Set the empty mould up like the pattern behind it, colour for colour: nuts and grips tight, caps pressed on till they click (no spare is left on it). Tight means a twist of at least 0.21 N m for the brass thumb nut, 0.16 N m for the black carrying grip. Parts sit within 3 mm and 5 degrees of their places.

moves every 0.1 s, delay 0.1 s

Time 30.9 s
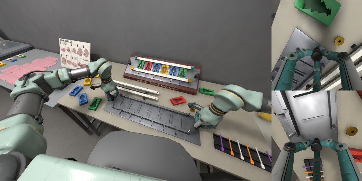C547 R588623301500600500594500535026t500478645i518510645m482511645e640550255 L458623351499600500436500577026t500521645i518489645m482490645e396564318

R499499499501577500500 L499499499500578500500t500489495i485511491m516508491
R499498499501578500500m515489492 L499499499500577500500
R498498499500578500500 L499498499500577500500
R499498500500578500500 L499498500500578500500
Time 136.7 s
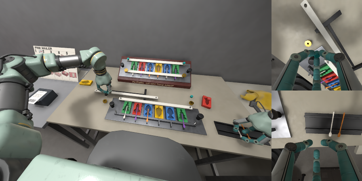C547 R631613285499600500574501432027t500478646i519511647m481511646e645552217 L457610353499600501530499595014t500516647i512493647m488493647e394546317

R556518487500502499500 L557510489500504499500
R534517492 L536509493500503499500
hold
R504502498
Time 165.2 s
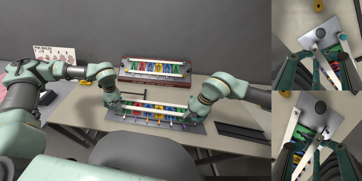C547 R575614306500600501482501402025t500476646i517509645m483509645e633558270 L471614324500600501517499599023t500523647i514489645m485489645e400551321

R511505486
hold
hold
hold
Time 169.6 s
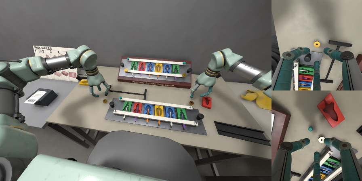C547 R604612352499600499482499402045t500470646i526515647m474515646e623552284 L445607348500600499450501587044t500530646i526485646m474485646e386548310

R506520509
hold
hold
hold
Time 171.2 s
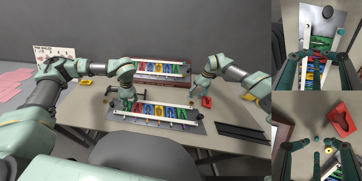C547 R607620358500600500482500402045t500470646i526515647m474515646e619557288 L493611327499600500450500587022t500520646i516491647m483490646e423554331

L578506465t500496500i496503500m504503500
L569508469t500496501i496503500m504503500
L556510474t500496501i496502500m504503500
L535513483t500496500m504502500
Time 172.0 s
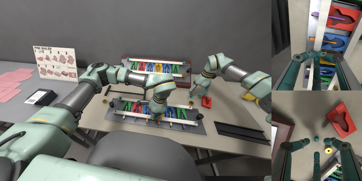C547 R607620358500600500482500402045t500470646i526515647m474515646e618557288 L527618312499600500450500587001t500510645i507496645m493496645e460561332

Lt500496498i494503496m506503497
L500502498
L500502498i494503497
L500503499
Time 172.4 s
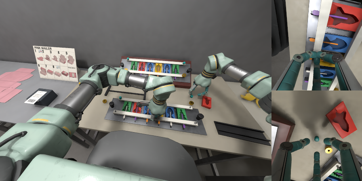C547 R607620358500600500482500402045t500470646i526515647m474515646e619557288 L527620312500600500450500587000t500509645i506497645m494497645e460563332

L499502499
L499502499
hold
L499500499
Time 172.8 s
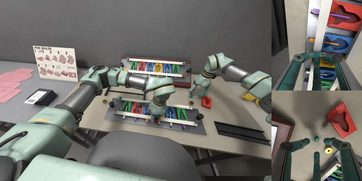C547 R607620358500600500482500402045t500470646i526515647m474515646e619557288 L527622312500600500450500587000t500509645i506497645m494497645e460564332

hold
L499496499
L499492499
L499486499
L499482499
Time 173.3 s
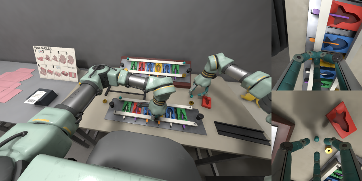C547 R607620358500600500482500402045t500470646i526515647m474515646e619557288 L527621312500600500450500587000t500509645i506497645m494497645e460564332

L499485499
hold
hold
hold
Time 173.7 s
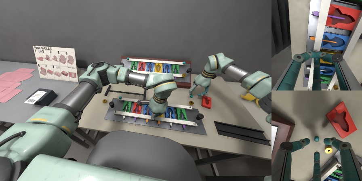C547 R607620358500600500482500402045t500470646i526515647m474515646e619557288 L527617312500600500450500587000t500509645i506497645m494497645e461561333

hold
L493483501t500498499i496502498m503502498
L484470505t500506501i505497500m495497500
L465466513t500515501i514491501m486492501
L446475521t500517502i516490502m484490502
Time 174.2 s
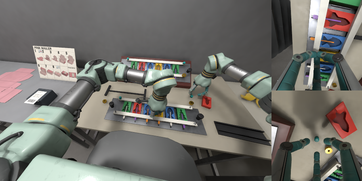C547 R607620358500600500482500402045t500470646i526515647m474515646e618557288 L525611313500600500450500587004t500512645i508496645m491495645e459558333

L433487527t500512501
L427494530i507496501
L425498530
L425499529500500500500
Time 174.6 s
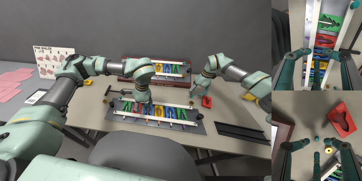C547 R607620358500600500482500402045t500470646i526515647m474515646e619557288 L505607322500600500450500587037t500527647i523487647m477487647e439553333

L426499529
L426498530
L426498530
L425499530
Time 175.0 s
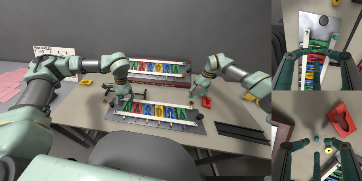C547 R607620358500600500482500402045t500470646i526515647m474515646e619557288 L481607332501600500450500587038t500527647i523487647m477486647e414551328

L425499530
L427499529
L432499527
L442499523
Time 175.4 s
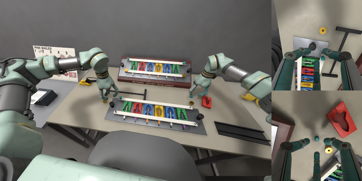C547 R607620358500600500482500402045t500470646i526515647m474515646e619557288 L457607343501600500450501587038t500527647i523486647m477486647e394549317

L460499515
hold
hold
hold
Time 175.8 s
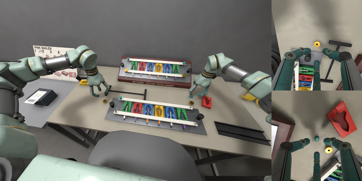C547 R607620358500600500482500402045t500470646i526515647m474515646e619557288 L445607348501600500450501587038t500527647i523486647m477486647e386548310

hold
hold
hold
R500502499t500503501i496498500m503498501
R501506499t500504501i495497500
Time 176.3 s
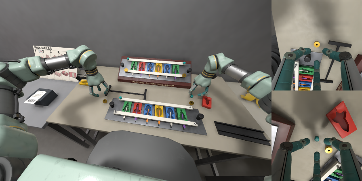C547 R607620358500600500482500402044t500470646i526515647m474515646e619557288 L445607348500600500450500587038t500527647i523486647m477486647e385548310

R501509499t500504500m504497500
R501511499t500506500i495497500m505497500
R500514499t500503499i498498499m503498499
R500517499t500505498i494496497m506496497
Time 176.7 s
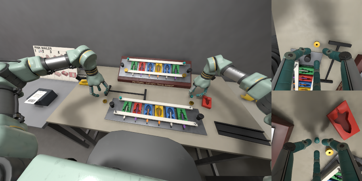C547 R608623358500600500482500402032t500476647i521512647m479512647e619558288 L445607348500600500450500587038t500527647i523486647m477486647e385548310

R499517499t500501499i498499499m502499499
R499515499t500504499i495497498m505497498
R499510498i497498499
R500505499
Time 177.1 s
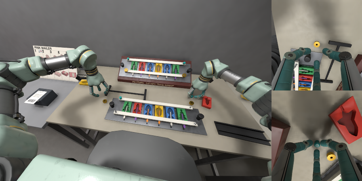C547 R607629358500600500482500402023t500480645i516509645m483509645e618561288 L445607348500600500450500587038t500527647i523486647m477486647e385548310

Rt500498501i502501501m498501501
Rt500501500i498499500m502499500
Rt500499501i501501502m498501502
Rt500498501i503502502m497502502
R500499498t500505501i499500501m504498501
R500500498t500509501i497498501m503498501
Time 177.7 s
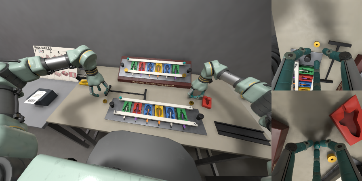C547 R607630358500600500482500402023t500480646i516509646m483509646e618562288 L445607348500600500450500587038t500527647i523486647m477486647e385548310

Rt500505500m504498500
Rt500504500i496498500m504498500
Rt500503498i497498498m504498498
Rt500505498i494497497m506497497
R500495499
R500487499m505497497
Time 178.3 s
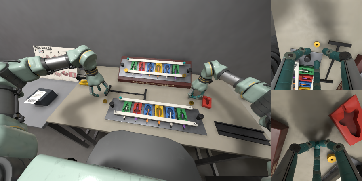C547 R608630358500600500482500402014t500486647i514508647m487508647e618562288 L445607348500600500450500587038t500527647i523486647m477486647e385548310

R499474498
R498460496500498500500
R491453486500489500500
R481452469500474500500
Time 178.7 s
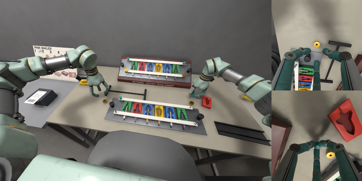C547 R607624358500600500483500402014t500487647i514508647m487508646e619559288 L445607348500600500450500587038t500527647i523486647m477486647e385548310

R470463450500459500500e525481474
R462477437500447500500
R461493434499445500500
R464505440499449500500
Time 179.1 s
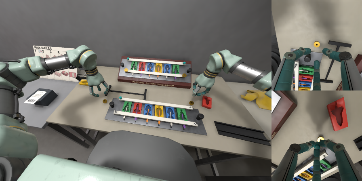C547 R599611346500600501519501402014t500487647i514508647m487508646e626551280 L445607348500600500450500587038t500527647i523486647m477486647e385548310

R473510455499462500500
R484508473499477501500 L500499500
hold
hold
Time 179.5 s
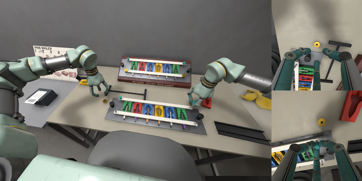C547 R590613330501600501562500422014t500487647i514508647m487507646e631551273 L445607348500600500450500587038t500527647i523486647m477486647e385548310

hold
hold
R498501498500501500500t500506497i492495496m507496497
R497503497500502500500t500512494i485491491m514492492
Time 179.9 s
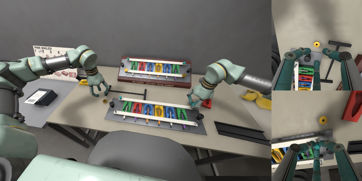C547 R589614329500600500564500424014t500487647i514508647m487507646e631552273 L445607348500600500450500587038t500527647i523486647m477486647e385548310

R497507497500504500500t500518490i478487485m521488486
R498510497500506500500t500518490i477486484m522488486
R500511498501512500500m522488485
R500510499501518500500t500517490m523488485
